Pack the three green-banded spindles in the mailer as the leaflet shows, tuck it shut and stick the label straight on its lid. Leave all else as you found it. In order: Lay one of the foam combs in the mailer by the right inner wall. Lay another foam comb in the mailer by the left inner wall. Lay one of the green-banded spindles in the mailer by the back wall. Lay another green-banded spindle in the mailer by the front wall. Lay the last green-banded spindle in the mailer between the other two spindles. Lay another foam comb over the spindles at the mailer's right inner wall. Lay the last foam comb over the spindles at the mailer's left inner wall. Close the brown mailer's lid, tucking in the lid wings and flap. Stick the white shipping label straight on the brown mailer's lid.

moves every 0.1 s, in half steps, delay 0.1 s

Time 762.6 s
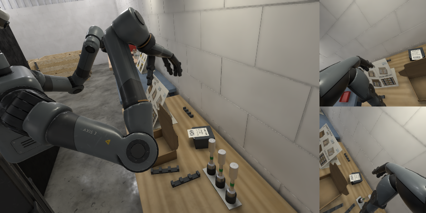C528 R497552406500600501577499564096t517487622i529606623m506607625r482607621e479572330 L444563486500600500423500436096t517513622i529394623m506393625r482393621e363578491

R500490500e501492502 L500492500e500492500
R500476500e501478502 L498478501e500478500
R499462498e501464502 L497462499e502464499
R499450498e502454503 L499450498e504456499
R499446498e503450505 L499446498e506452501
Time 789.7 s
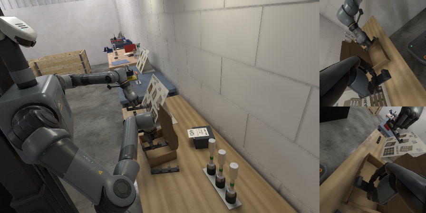C528 R472653429514598487487515598009t516529623i525564624m506545565r487542558e456605324 L444627495509595530447479582009t517471624i525434625m506456566r487457559e342580519

R512520499501502502500
R522542497499504503500
R523544499500504500500
R518538502502502496500
R509536503503500493500
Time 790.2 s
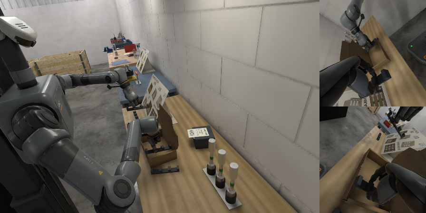C528 R476660429513598486489515598009t516529623i525565625m506544566r487542559e456607325 L444627495509595530447479582009t517471624i525434625m506456566r487457559e342580519

R501534502503500491500 L498500501
R497534499504500488500
R496534498505500489500
R497532499503500491500
R497530499502500492500
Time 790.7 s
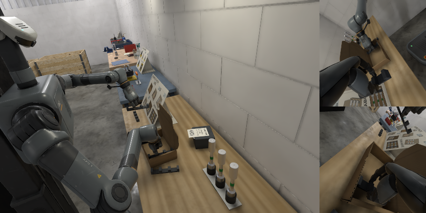C528 R478670429521597490490513599009t517529623i525565625m506544566r487542559e452611324 L444627495509595530447479582009t517471624i525434625m506456566r487457559e342580519

R500518500501500494500
hold
hold
Rt501504499i500497499
Rt500501500i500499500
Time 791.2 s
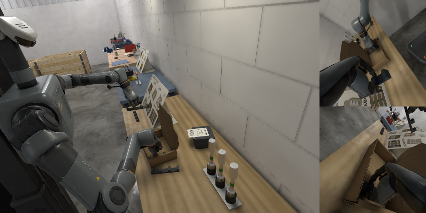C528 R478674429525596491491512599009t516529623i525564624m506544566r487542559e449613324 L444627495509595530447479582009t517471624i525434625m506456566r487457559e342580519

Rt500499500i500501500
Rt500499500i500501500
Rt500498500i500502500
Rt500498500i500503500
hold
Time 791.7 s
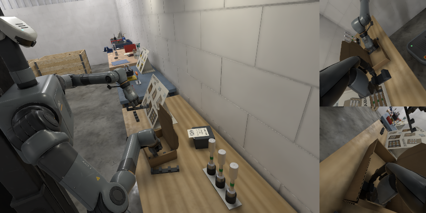C528 R478674429525596491491512599012t516526623i525565624m506544566r487542559e449613324 L444627495509595530447479582009t517471624i525434625m506456566r487457559e342580519

Ri500504501
L501502494
L512512471
R500498500 L523526444
R500476500i500503500 L533538420
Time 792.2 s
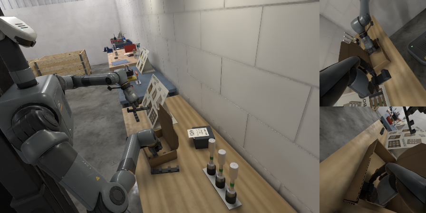C528 R477673429525596490491512599014t516525623i525567625m506544566r487542559e450612324 L446629490509595530447479582009t517471624i525434625m506456566r487457559e344582519

R502448499 L539546404t501494498i499507498
R501420497t501499500i500499500m500500504r500499504 L540548398t501493498i499508498m500499499r500500499
R496402491502502503500i500499500m500500506r500499505 L539548400t501491498i499509498
R501400466506504508500m500500506r500499506 L536548413t502490497i499511497m500499498r500500498
R509406438508504512500t500499500m500500505r500499504 L533548434t502489497i499512496
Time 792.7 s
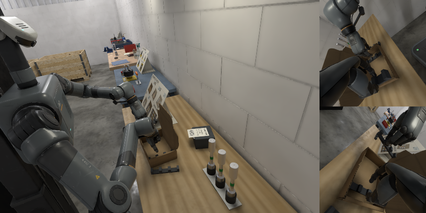C528 R477654427523597492491510599015t517524623i525569625m506544571r487541563e453608321 L457642465509595530447479582009t516470623i525435625m506455565r486457558e362598514

R513416419511504517500r500500503 L525544466499502498500t503488497i499513496
R514426409513506520500m500500502 L519536492
R515440401513508520500r500500501 L508522502t503490498i499511497
R518456394514508522500 Lt502494499i499507498
R519480388516508523500e437416424 Lt502496499i499506498
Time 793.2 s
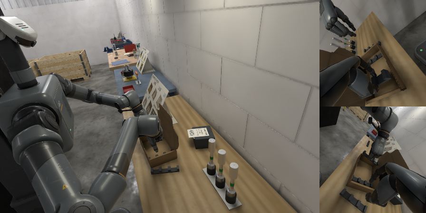C528 R481634404508600503496497600016t517524623i525569625m506544575r487540566e448588298 L462651459509595530447480583009t516470623i525435625m506455564r486458557e370605509

R520502386516508523500e436436444 Lm500501501r500500501
R519522398514506522500 Lm500501502
R516534417512506518500 Li499505499r500500502
R512532439509506513500
R508524461506504508500
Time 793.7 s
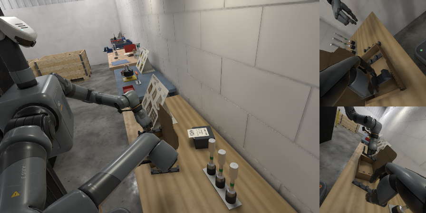C528 R485637378489598517504484599016t517524623i525569625m506544575r487540567e433575284 L462651459510595529447480583009t517471623i525435625m506456565r487458558e369605509

R502512482
R501504494
hold
hold
L501524502500502500500
L502548503500504500500
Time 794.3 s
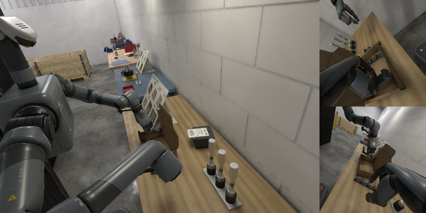C528 R486640374487597518505482598016t517524623i525569625m506544575r487540567e430577283 L462651459510595529447480583009t517471623i525435625m506456566r487457559e369605509

L506550506501504497500
L512542507501502494500
L507538503503500493500
L500536500503500491500
L497536499504500488500
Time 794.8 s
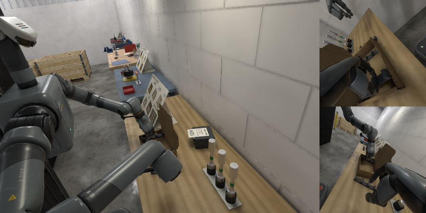C528 R486640374487597518505482598016t517524623i525569625m506544575r487540567e430577283 L464663460513594530449480583009t517471623i525435625m506456566r487457559e368608506

L497536499505500489500
L497532499503500491500
L497530499502500492500
L498518501501500494500
hold
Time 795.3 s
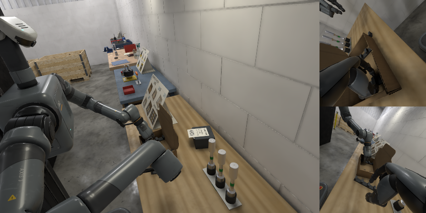C528 R486640374487597518505482598016t517524623i525569625m506544575r487540567e430577283 L464672460522592533447482583009t517471623i525435625m506456566r487457559e363612503

L500500500
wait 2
Ri500501500
Rt500496501i501506501m500500504
Rt500485502i502517502m500502520
Rt500475501i503529500m500523541
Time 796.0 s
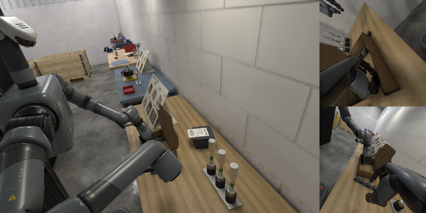C528 R486640374487597518506482598020t517522624i526572625m506543577r487540567e430577283 L464673460522592534447483583009t517471623i525435625m506456566r487457559e363613503

Rt500472499i503529498m500555544
Rt500477496i502518497m500554528
Rt500486497i501509498m500541509
Rm500519500
hold
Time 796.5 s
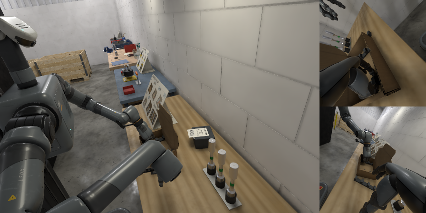C528 R486640374487597518505482598096t517488622i529605624m506602625r487540567e430577283 L464673460522592534447483583009t517471623i525435625m506456566r487457559e363613503

Rm500503499
R500500500501500502500 Lt500496499i499504499
R510502501507508507500 Lt500499500i500502500
R521506503514516514500 Lt500501500i500499500
R531510503521524520500 Lt500502500i500499500
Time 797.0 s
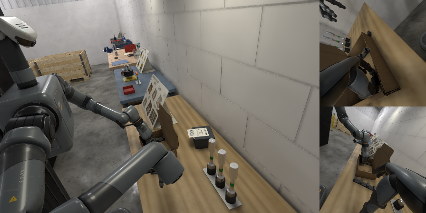C528 R487640375484596523510479597096t517487622i529606624m506607624r487540567e430578283 L464673460522592533447483583010t517471623i525434625m506456566r487457559e363613503

R540514499526530524500 L500496500t500502500i500498500
R544514494529532526500 L500476500t500503500i500497500
R544514490531532528500 L500450500
R546516486529532529500 L497426495
R548516482528534527500 L493410490497498502500m500500502r500501502
